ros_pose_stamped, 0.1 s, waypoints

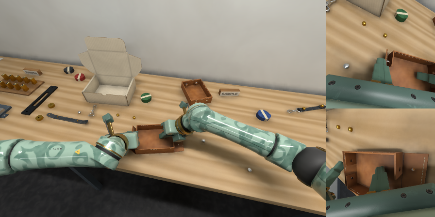R 490 2 797, 18 57 -81, 28 -81 -51, 0. L 483 135 820, 71 -3 -70, 6 -99 11, 0. Base. Head 0 48. Camera 160 0 1330, 67 0 -74, 0 -100 0
right_pose: {position: {x: 0.4896, y: 0.0021, z: 0.7971}, orientation: {x: -0.943, y: -0.111, z: -0.127, w: 0.285}}
right_gripper: {position: 0.0000}
left_pose: {position: {x: 0.4831, y: 0.1349, z: 0.8205}, orientation: {x: 0.921, y: 0.046, z: 0.386, w: 0.038}}
left_gripper: {position: 0.0000}
base: {forward: 0.0000, left: 0.0000, turn_left: 0.000}
head: {pan: -0.001, tilt: 0.838}

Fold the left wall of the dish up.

right_pose: {position: {x: 0.4890, y: 0.0019, z: 0.7932}, orientation: {x: -0.946, y: -0.108, z: -0.130, w: 0.278}}
left_pose: {position: {x: 0.4855, y: 0.1211, z: 0.8260}, orientation: {x: 0.921, y: 0.047, z: 0.385, w: 0.037}}
base: {forward: -0.0003, left: 0.0001, turn_left: -0.001}
head: {pan: -0.012, tilt: 0.833}
